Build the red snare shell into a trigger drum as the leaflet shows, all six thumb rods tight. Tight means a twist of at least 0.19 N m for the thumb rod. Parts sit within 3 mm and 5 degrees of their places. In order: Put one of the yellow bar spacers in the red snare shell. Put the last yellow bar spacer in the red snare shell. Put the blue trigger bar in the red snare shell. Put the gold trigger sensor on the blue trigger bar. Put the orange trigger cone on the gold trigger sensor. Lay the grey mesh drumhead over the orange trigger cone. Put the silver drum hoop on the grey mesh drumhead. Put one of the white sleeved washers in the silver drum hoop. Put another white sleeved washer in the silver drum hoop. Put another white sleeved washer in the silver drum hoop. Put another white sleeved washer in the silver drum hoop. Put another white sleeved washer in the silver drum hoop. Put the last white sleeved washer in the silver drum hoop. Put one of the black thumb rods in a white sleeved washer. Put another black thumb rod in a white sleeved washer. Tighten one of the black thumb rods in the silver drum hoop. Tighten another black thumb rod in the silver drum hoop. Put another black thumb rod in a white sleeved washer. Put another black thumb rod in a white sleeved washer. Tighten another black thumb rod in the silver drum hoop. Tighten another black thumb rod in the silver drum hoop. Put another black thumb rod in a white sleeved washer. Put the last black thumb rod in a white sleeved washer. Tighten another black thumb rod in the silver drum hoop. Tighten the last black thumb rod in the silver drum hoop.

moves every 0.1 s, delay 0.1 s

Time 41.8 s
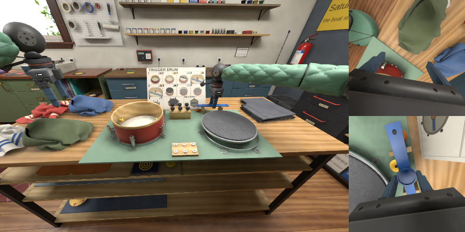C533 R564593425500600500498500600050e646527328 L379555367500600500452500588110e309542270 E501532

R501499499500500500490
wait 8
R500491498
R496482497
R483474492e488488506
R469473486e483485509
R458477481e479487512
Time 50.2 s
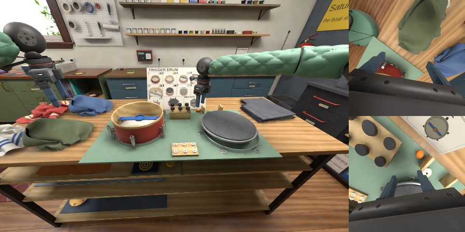C533 R542584412500600500564500576055e637513330 L380555367500600500452500588110e309542270 E501532

R545516515500511500500e514514495
R532518510501507500500
R518517505501504500500
R507514502
R502509500
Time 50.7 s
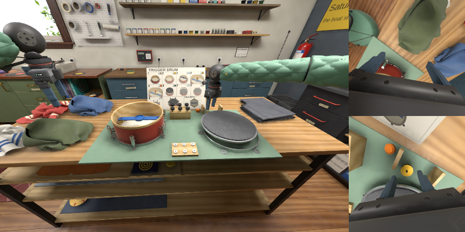C533 R559593418500600500575500566055e645519326 L379555367500600500452500588110e309542270 E501532

R500505499
hold
R501499499
R501499499
hold
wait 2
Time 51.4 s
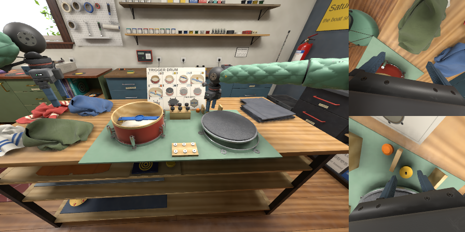C533 R559596418500600500575500567055e645520326 L379555367500600500452500588110e309542270 E501532

hold
R500506497
R500514496
R500517497
R501515499
R501508499
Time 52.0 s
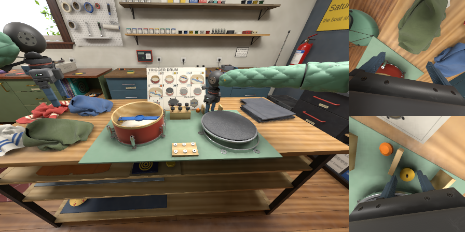C533 R559601418500600500575500567055e645522327 L379555367500600500452500588110e309542270 E501532

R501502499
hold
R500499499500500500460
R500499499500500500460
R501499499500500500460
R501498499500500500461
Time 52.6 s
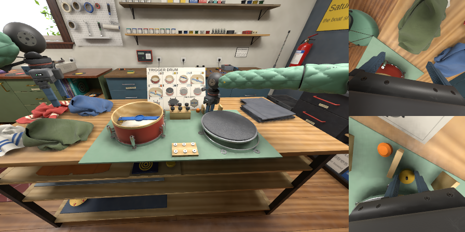C533 R559603418500600500575500567039e645524327 L379555367500600500452500588110e309542270 E501532

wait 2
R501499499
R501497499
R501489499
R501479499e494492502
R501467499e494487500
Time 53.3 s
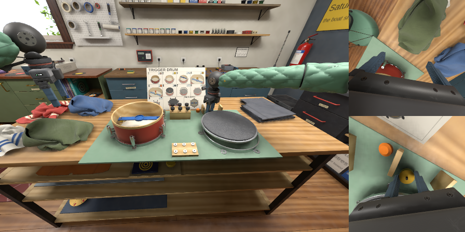C533 R559600418500600500575500567038e645523327 L379555367500600500452500588110e309542270 E501532

R500460499e494487500
R497466498e493490502
R493477496
R482485492
R471488488
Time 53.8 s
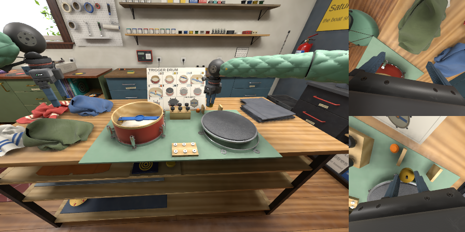C533 R556585417500600500575499566039e644516325 L379555367500600500452500588110e309542270 E501532

R459487484
R452486481e472488516
R450486479e470487516
R449485479e467488517
R449487480e467491517
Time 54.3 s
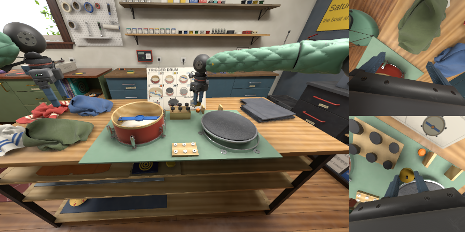C533 R533579408501600500575499567039e634509330 L379555367500600500452500588110e310542270 E501532

R449488480e465491517
R449488480e463491517
R448487479e461490516
R448487479e460492516
R448489479e458492515
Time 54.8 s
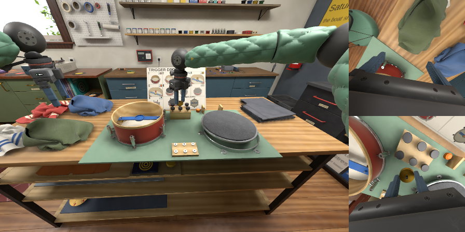C533 R505573399501600500575499567039e618502337 L380555367500600500452500588110e310542270 E501532

R447492480e456494515
R448494480e456496514
R448496479e455497514
R448498479e452498513
R448500479e452499512
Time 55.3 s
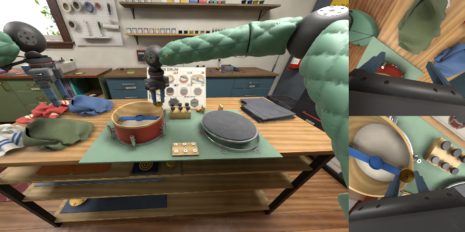C533 R478570389501600500575499567039e597497343 L380555367500600500452500588110e310542271 E501532

R450501480e452502511
R459503483e460504510
R472507488e470507508
R484508492
R494506496
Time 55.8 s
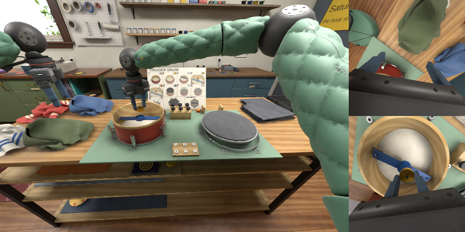C533 R456573381501600500575499567039e578495347 L380555367500600500452500588110e311542271 E501532

R499503498
R500502499
hold
hold
hold
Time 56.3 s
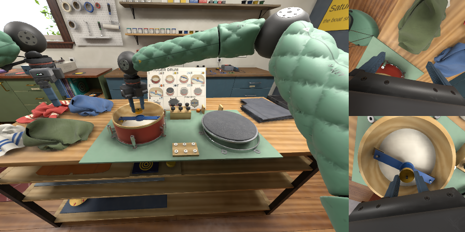C533 R455575380500600500575500567039e576496348 L380555367500600500452500588110e310542271 E501532

hold
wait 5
R501505499
R502512499
R502516499
R501515499
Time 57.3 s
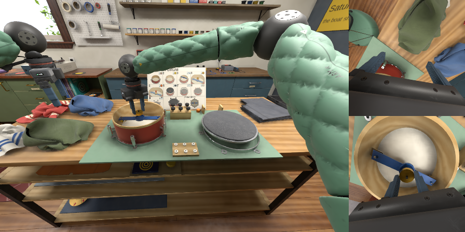C533 R455579381500600500575500567039e576498349 L380555367500600500452500588110e310542271 E501532

R501512498
R501508498
hold
hold
hold
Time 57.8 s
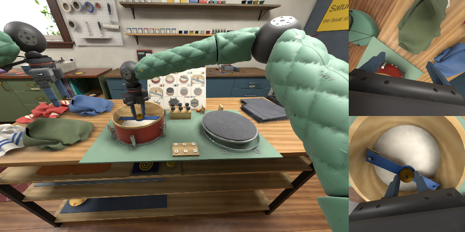C533 R455584380500600500575500567039e575500350 L380555367500600500452500588110e310542271 E501532

hold
R501499499500500500512
hold
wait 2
R501497499500500500492
R501489499
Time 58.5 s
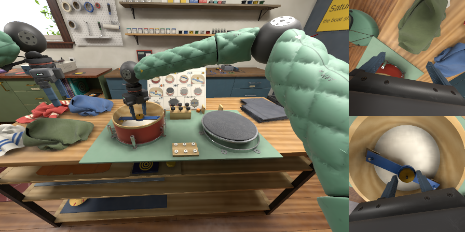C533 R455584380500600500575500567051e575501350 L380555367500600500452500588110e310542271 E501532

R502480499
R506475501500499501500
R512477505500497501500
R526483513500493500500e517502499
R540489521500489500500e527507499
